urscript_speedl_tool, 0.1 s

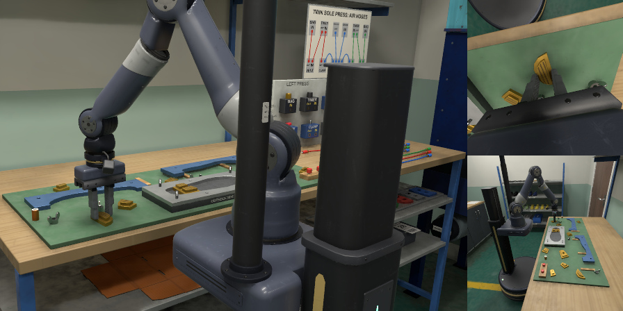R -304 423 1078, 1 100 1, -70 1 -71, 27. Base. Camera 457, 1 24 97, 100 -4 0

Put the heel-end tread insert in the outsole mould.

speedl(in_tool([0.000, 0.000, 0.000, 0.00, 0.00, 0.00]), a=5)
rq_move(233)
set_base([0.000, 0.000, 0.00])
